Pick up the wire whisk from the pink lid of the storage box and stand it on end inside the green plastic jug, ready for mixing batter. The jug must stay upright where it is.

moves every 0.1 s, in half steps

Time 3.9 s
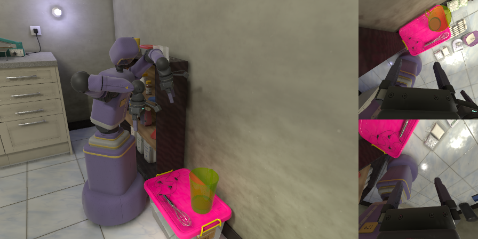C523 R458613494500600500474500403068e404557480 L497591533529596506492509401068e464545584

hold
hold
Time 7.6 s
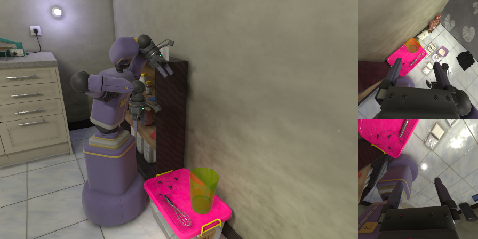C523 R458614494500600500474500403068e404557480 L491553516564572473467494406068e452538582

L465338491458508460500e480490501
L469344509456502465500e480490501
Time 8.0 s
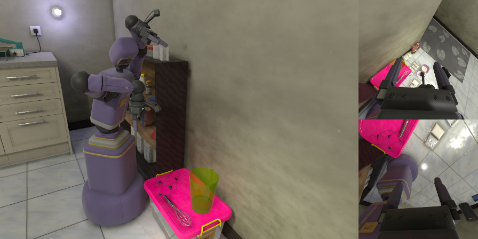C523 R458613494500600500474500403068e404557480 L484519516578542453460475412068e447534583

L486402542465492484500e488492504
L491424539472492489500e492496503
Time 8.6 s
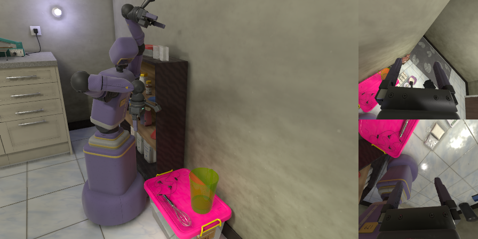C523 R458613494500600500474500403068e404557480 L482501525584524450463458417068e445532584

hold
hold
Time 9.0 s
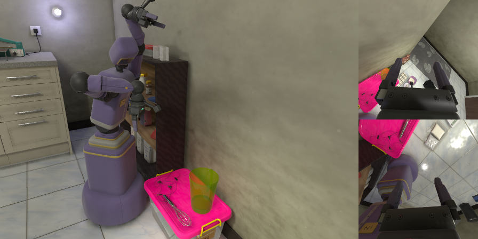C523 R458614494501600501473501404068e404558479 L482501525584524450463458417068e445532585

R496514483503514497500
R494522476506518496500
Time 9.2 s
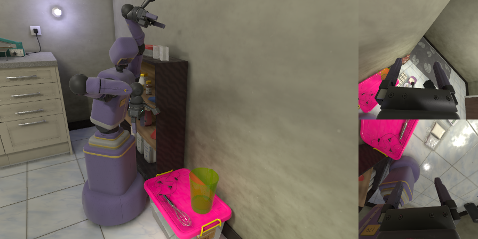C523 R457616491502600503467503406068e403560479 L482501525584524450463458417068e445532585

R492532471508522495500e483556483
R491546473512528496500e481570482
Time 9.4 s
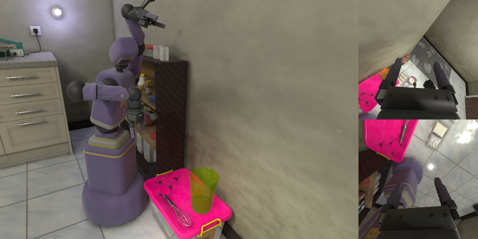C523 R457620488504600506459508409068e400566477 L482501525584524450463458417068e445532585

R492560477514530497500e486578486
R494572487513530499500e488588491
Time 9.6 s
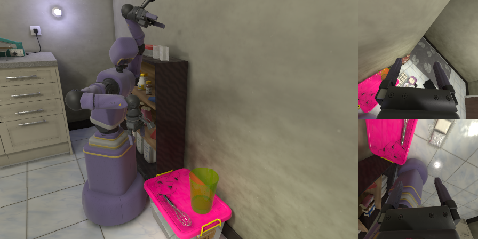C523 R457628485506599512448513415068e398575475 L481501525584524450463458417068e445532585

R501586498515530500500e496600499
R509602505514532501500e509608505
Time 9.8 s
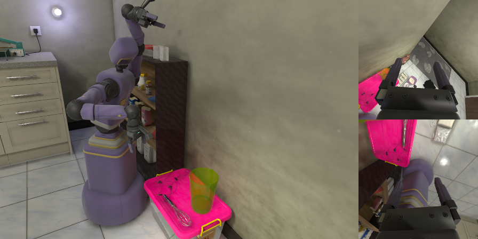C523 R458638485507598517439518423068e398585474 L482501525584524450463458417068e445533584

R517614511509534505500e522614515
R528626517500536506500
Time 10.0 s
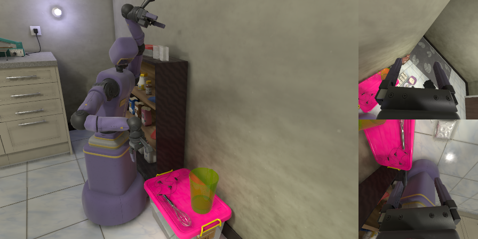C523 R460652486507598519429518432068e400597476 L482501525584524450463458417068e445532585

R534636522491538507500
R536640529484538509500
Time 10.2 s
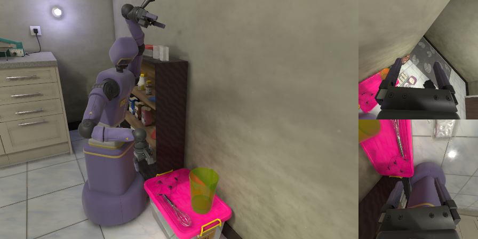C523 R464668489506599514419513443068e404610480 L482501525584524450463458417068e445533585

R536634540477532508500
R535620552472524506500
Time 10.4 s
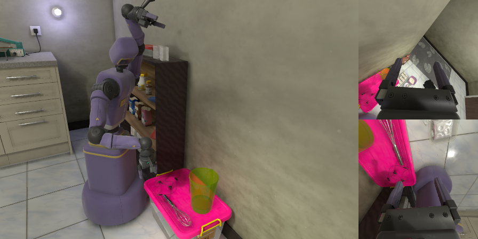C523 R468682494503600505413505452068e410620487 L482501525584524451463458417068e445533584

R539600565469516503500
R543576571467506496500
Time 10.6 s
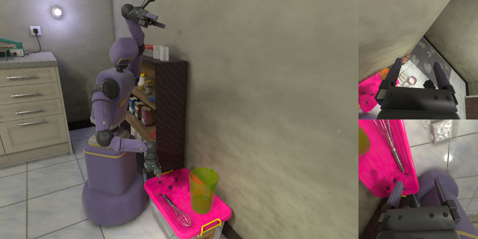C523 R473693501502600493410499456068e417628495 L482501525584524451463458417068e444533584

R545556571469500492500
R545536571473496487500
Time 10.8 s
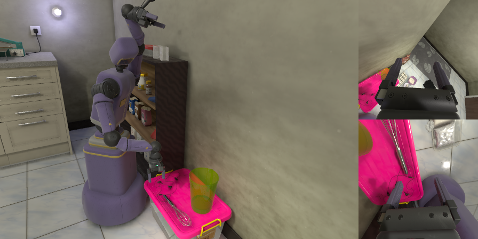C523 R478699509506598482411497455068e422633503 L482501525584524451463458417068e444533584

R545520565476492484500e544514558
R540508556480490486500
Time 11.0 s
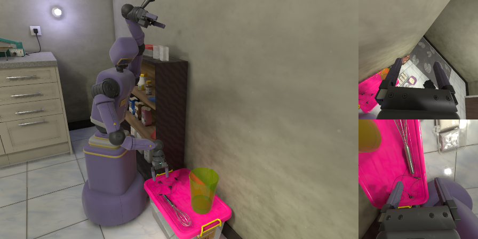C523 R483701516512596474412498452068e427634510 L481501525584523450463458417068e445532584

R534500545484492487500
R524498533489494489500
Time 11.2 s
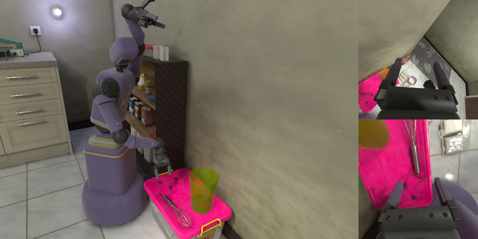C523 R486701520517594469413499450068e429635514 L482501525584524451463458417068e445532584

R512498520494496493500
R503496508
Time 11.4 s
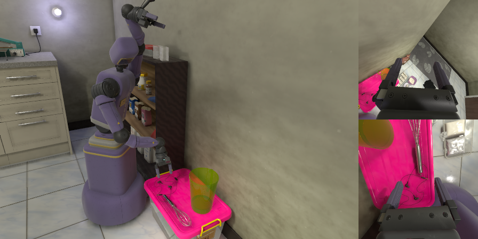C523 R487701522519593468414500449068e430635516 L482501525584524450463458417068e445532584

hold
hold
hold
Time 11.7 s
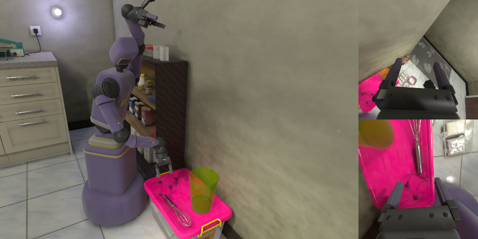C523 R487701522519593468414500449068e430635516 L482501525584524450463458417068e445532584

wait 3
R497496501
hold
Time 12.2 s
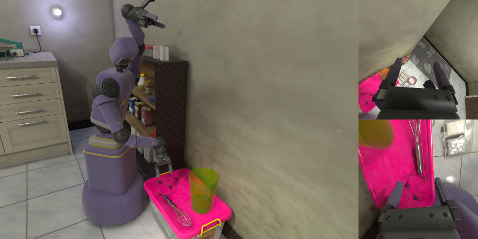C523 R487701522519593468414500449068e430635516 L482501525584524450463458417068e445532584

hold
hold
R499504502e500508506 L499504504e503506499
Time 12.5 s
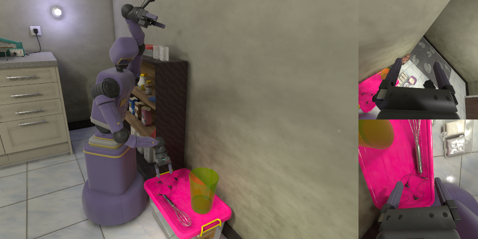C523 R487701522519593468414500449068e430635516 L482501525584524450463458417068e445532584

R497518503e494528515 L501518503e504516501
R497532503e489548522 L503534503e506530502
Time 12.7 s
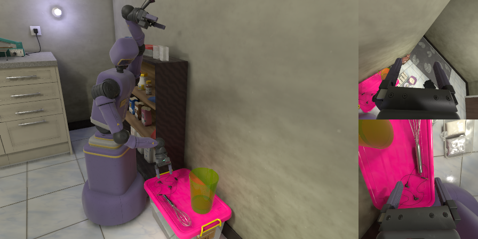C523 R487703522519593468414500449068e429638517 L482503525584524451463458417068e445534585

R497544501e491558524 L503546503e516542504
R497554501500500500500e494558528 L501554503499500502500e530550501
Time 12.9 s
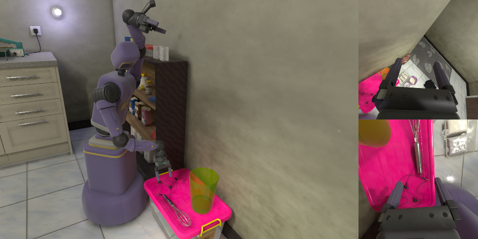C523 R486708522519593468414500449068e428645520 L483508525584524451463458417068e446538586

R497548501500500500500e495552524 L499550504e530550495
R497540501e497548518 L497542503e521550489
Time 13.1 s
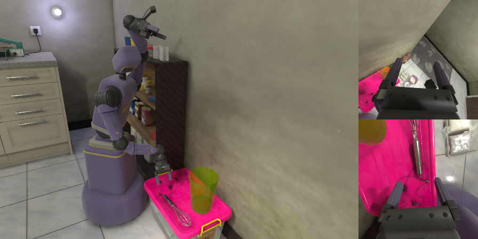C523 R486714522518593468414500449068e427651523 L483514525583524451463458417068e450544585

R497536501e498548516 L502540501e518548488
R502536501e499548519 L513548499501500503500e521548491
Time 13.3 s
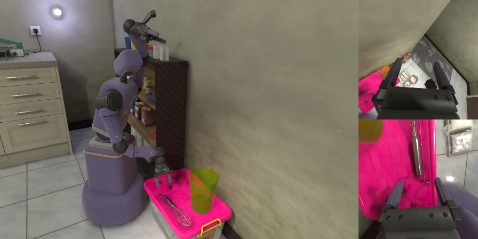C523 R486718522518593468414500449068e426656524 L483519525583524451463458417068e451549584

R500534500e496548520 L520550497500500504500e518548492
R502522501e494548521 L518538498e501544487
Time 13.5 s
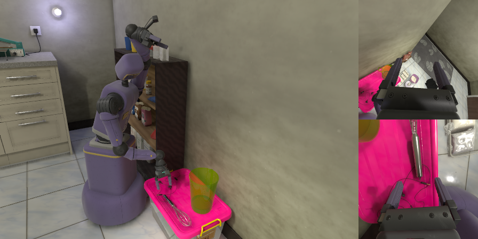C523 R486722522518593468414500449068e425662526 L486525524583526451464457417068e453554584

Re496530522 L504516501502500501500e494526489
R500498500 L497502503e500508496
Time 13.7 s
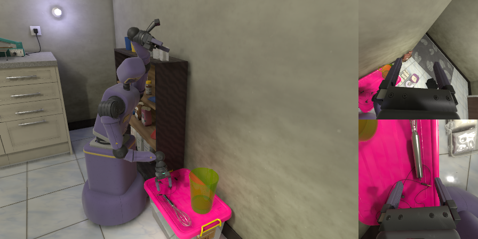C523 R487724522518593468414500449068e424666529 L487527524583527451464458417068e452557582

hold
hold
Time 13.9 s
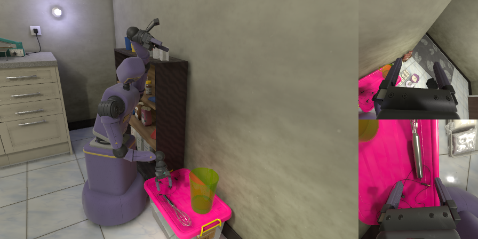C523 R487723522519593468414500449068e424665529 L486527524583527451464458417068e452557582

L501500503
R500500500498500499477
